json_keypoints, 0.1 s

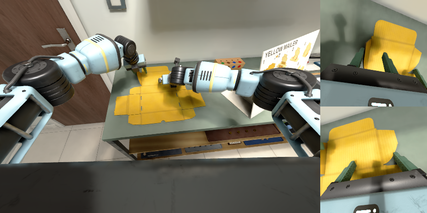R 685 -67 17, 69 10 -72, 12 -99 -2, 109. L 731 106 47, 36 -16 -92, 5 -98 19, 52. Base. Head -1 55. Camera 178 -1 469, 57 -1 -82, -2 -100 0
{"right": {"points": [602.7, -79.1, 103.2, 677.4, -3.3, 18.2, 692.8, -131.2, 15.3]}, "left": {"points": [687.8, 125.1, 156.8, 733.4, 70.8, 53.5, 729.6, 141.3, 39.8]}, "base": [0.0, 0.0, 0.000], "head": [-0.022, 0.968]}

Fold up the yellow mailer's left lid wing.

{"right": {"points": [604.8, -79.3, 87.2, 676.3, -2.8, -0.4, 692.1, -131.8, -3.7]}, "left": {"points": [693.4, 117.4, 152.6, 737.9, 86.7, 43.7, 735.2, 125.5, 38.7]}, "head": [-0.022, 0.966]}
